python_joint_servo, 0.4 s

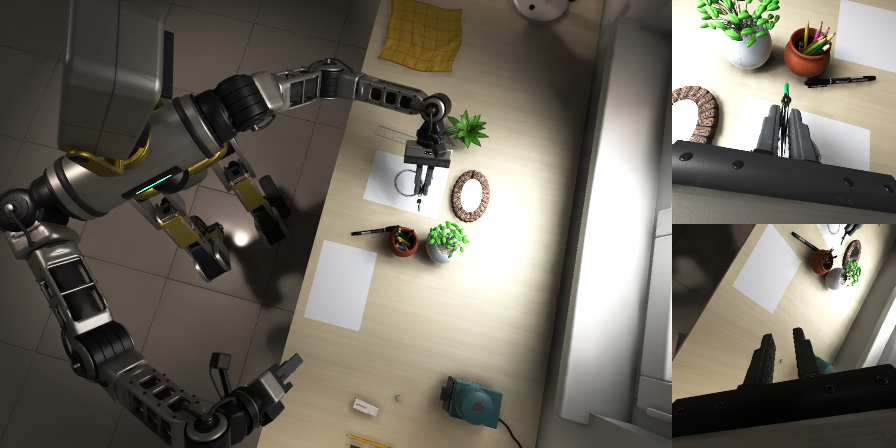R joints 86 1 -46 51 -94 98 -138, 538 59 1032, -9 58 -81, -10 80 59, 23. L joints -22 46 50 89 -86 84 -72, 346 524 818, 63 -44 -64, -63 -77 -10, 11. Torso joints 324. Camera 481 195 1803, -17 9 -98, 50 86 0
right.servo_j([1.494, 0.012, -0.800, 0.891, -1.636, 1.709, -2.403])
right.gripper.move(0.023)
left.servo_j([-0.379, 0.797, 0.865, 1.559, -1.506, 1.467, -1.261])
left.gripper.move(0.011)
torso.move(0.324)

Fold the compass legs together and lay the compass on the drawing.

left.servo_j([-0.373, 0.749, 0.800, 1.487, -1.548, 1.393, -1.271])
left.gripper.move(0.000)
